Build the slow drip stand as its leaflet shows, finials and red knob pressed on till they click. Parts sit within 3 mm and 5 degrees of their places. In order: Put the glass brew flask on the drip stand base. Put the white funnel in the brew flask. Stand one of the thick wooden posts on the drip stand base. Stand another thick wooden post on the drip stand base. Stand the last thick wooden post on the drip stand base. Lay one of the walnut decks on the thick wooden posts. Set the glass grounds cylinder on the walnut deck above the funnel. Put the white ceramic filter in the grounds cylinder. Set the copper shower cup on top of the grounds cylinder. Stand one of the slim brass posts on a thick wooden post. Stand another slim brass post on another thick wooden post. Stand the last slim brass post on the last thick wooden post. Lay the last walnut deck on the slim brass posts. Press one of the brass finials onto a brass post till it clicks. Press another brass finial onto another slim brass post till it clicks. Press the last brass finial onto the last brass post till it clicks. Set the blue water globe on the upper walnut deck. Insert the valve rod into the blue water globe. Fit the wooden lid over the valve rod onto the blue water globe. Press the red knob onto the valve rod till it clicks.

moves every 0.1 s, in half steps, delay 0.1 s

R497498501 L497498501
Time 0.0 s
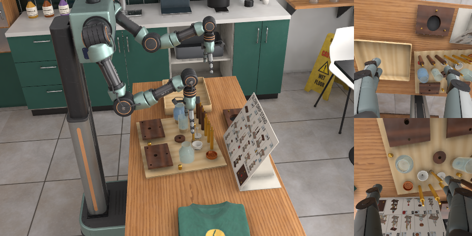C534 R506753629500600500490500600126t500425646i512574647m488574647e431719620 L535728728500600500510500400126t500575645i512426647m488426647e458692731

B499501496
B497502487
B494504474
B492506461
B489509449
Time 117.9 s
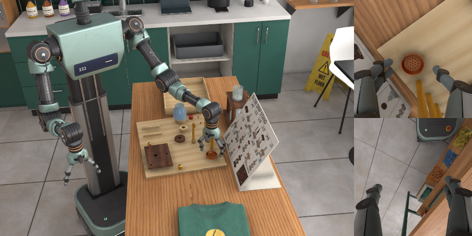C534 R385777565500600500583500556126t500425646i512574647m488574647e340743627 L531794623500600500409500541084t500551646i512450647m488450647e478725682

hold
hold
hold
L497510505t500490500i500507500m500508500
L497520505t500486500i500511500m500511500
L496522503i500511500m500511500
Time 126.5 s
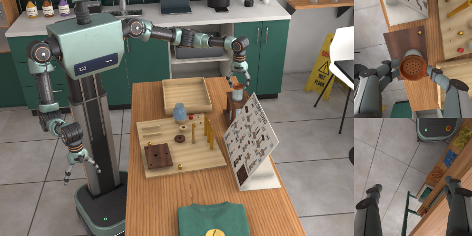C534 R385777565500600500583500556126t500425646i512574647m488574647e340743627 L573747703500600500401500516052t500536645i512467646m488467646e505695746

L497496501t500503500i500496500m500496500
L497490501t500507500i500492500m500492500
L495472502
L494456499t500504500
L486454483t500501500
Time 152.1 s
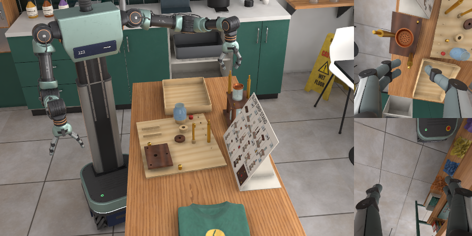C534 R355777615500600500591500541126t500425646i512574647m488574647e323743683 L561724712503600499403503477049t500533645i512467646m488467646e509688770

L470526405
L470544410
L467552415501500503500
L465552416502500505500
L457548416
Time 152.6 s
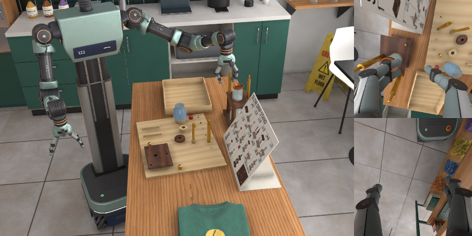C534 R356777615500600500591500541126t500425646i512574647m488574647e323743683 L554735688502600498403502477049t500533645i512467646m488467646e503705745

L453542416501500503500
L448540421501500503500
L444540420
L439544425502500501500
L439548429
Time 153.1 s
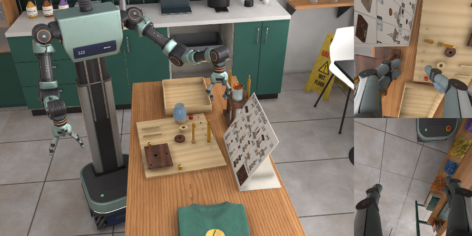C534 R355777615500600500591500541126t500425646i512574647m488574647e323743683 L542746668500600499403500477049t500533645i512467646m488467646e495711729

L443554438
L449556448
L464554466
L481542485
L493524496
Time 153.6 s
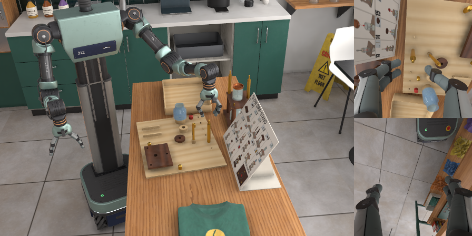C534 R355777615500600500591500541126t500425646i512574647m488574647e323743683 L529760654500600500403500477049t500533645i512467646m488467646e484716718

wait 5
L499498502
hold
hold
hold
L499522502t500492500i500508500m500508500
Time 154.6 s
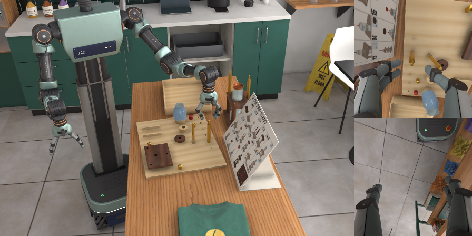C534 R355777615500600500591500541126t500425646i512574647m488574647e323743683 L529762654500600500403500477049t500533645i512467646m488467646e483717718

L499548502500502500500t500489500i500511500m500511500
L498558503t500489500i500511500m500511500
L498550503t500489500i500511500m500511500
L498536503t500489500i500511500m500511500
L497524501t500498500i500501500m500501500
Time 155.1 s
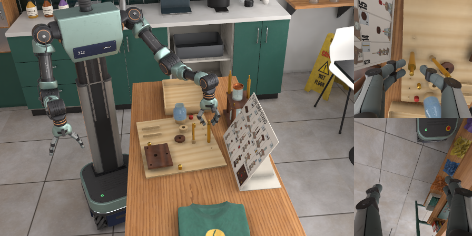C534 R355777615500600500591500541126t500425646i512574647m488574647e323743683 L529775654500600500402500478023t500520645i512480646m488480646e481719718

Lt500493498i500505499m500505499
L499500502t500498500i500503500m500502500
Lt500496501m500504501
L498498503t500501501i500503501m500503501
Lt500495498i500504499m500504499
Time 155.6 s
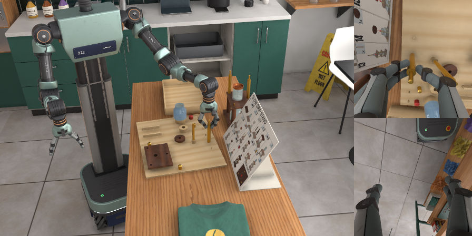C534 R355777615500600500591500541126t500425646i512574647m488574647e323743683 L529777654500600500402500478012t500514645i512486646m488485647e481719717

Lt500485492i500510495m500510495
Lt500481490i500513494m500513494
Lt500483492i500511495
Li500511496m500514495
Lt500484493
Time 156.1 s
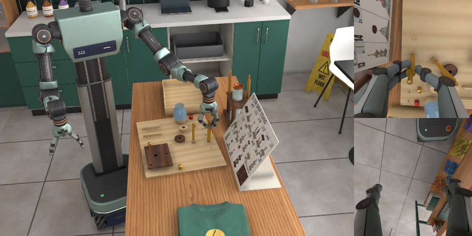C534 R355777615500600500591500541126t500425646i512574647m488574647e323743683 L529777654500600500402500478007t500511644i512489645m488487646e481719718

hold
Lm500514494
hold
L499494502
L499488502
L499478502
L497466501
L498456503
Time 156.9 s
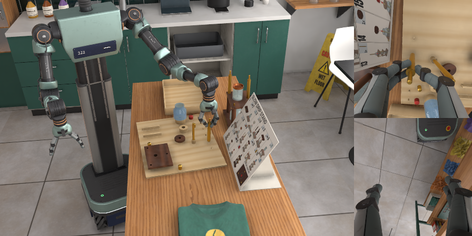C534 R355777615500600500591500541126t500425646i512574647m488574647e323743683 L529773654500600500402500478007t500511644i512488646m488486646e481719718

L505442507
L515434513
L530424524
L545416534
L553416541
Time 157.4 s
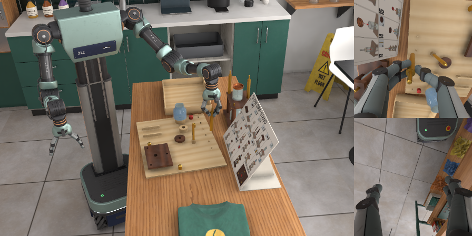C534 R355777615500600500591500541126t500425646i512574647m488574647e323743683 L534758657500600499402500478007t500511644i512489646m488486646e485716719

L558416544
L560420545500498500500
L560422545
L561424550501500498500
L559430554
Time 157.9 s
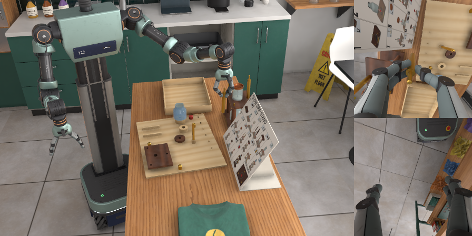C534 R355777615500600500591500541126t500425646i512574647m488574647e323743683 L552735670500600499403500477007t500511644i512489646m488486646e498701723

L557448562
L553470569
L540500559
L526520544
L510530524
